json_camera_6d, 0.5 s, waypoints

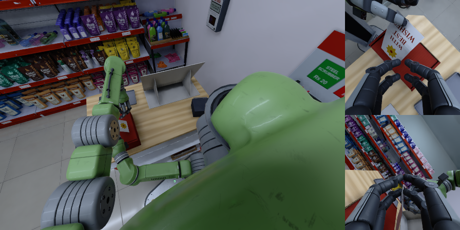R -327 69 587, -60 -75 28, 51 -63 -58, 0, tips 18 -4 146, 18 9 146, -18 7 147, -18 -6 147. L -284 -6 668, -14 80 59, -93 -30 19, 7, tips 19 11 147, 18 -11 147, -18 -12 146, -18 12 146. Base. Head -41 57. Camera 1583, 0 -54 -84
{"right": {"position": [-0.327, 0.069, 0.587], "rotation": [-0.615, 0.205, -0.761, 0.510, -0.633, -0.583], "gripper": 0.000, "thumb": [0.018, -0.004, 0.146], "index": [0.018, 0.009, 0.146], "middle": [-0.018, 0.007, 0.147], "ring": [-0.018, -0.006, 0.147]}, "left": {"position": [-0.284, -0.006, 0.668], "rotation": [-0.331, 0.522, -0.786, -0.934, -0.301, 0.193], "gripper": 0.007, "thumb": [0.019, 0.011, 0.147], "index": [0.018, -0.011, 0.147], "middle": [-0.018, -0.012, 0.146], "ring": [-0.018, 0.012, 0.146]}, "base": [0.000, 0.000, 0.000], "head": [-0.713, 0.993]}

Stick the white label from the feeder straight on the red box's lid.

{"right": {"position": [-0.329, 0.068, 0.591], "rotation": [-0.609, 0.206, -0.766, 0.508, -0.640, -0.576], "gripper": 0.000, "thumb": [0.018, -0.002, 0.145], "index": [0.018, 0.005, 0.145], "middle": [-0.018, 0.002, 0.145], "ring": [-0.018, 0.000, 0.144]}, "left": {"position": [-0.285, -0.006, 0.668], "rotation": [-0.331, 0.522, -0.786, -0.934, -0.301, 0.193], "gripper": 0.008, "thumb": [0.019, 0.012, 0.147], "index": [0.018, -0.012, 0.147], "middle": [-0.018, -0.012, 0.147], "ring": [-0.018, 0.011, 0.147]}, "base": [0.000, 0.000, 0.000], "head": [-0.712, 0.992]}
